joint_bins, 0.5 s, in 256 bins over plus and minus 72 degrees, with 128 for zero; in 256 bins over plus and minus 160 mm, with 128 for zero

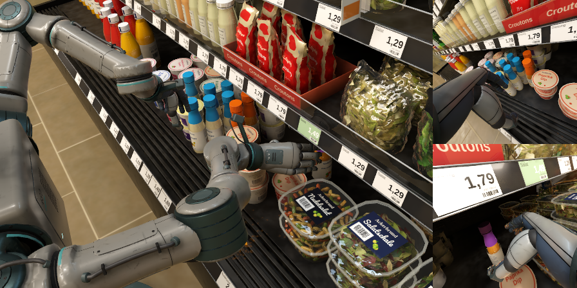R joints 93 9 63 83 -1 82 -32, 686 68 443, 67 46 -58, 64 -75 14, 90, tips 15 -5 122, 21 99 120, 4 101 123, -12 102 119, -28 99 100. L joints 149 60 38 135 41 106 -85, 456 247 528, 15 -9 -99, -50 -86 0, 58, tips 15 -11 122, 24 -84 123, 7 -84 123, -8 -32 78, -18 -32 70. Torso joints 318. Camera 270 -617 1151, 22 74 -64, 91 -40 -14

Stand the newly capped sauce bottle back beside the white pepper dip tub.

143 151 121 178 122 149 134 248 128 128 128 128 128 128 128 128 128 128 128 128 128 128 128 128 128 128 128 128 128 128 160 128 128 128 128 128 128 128 128 128 128 128 128 128 128 128 129
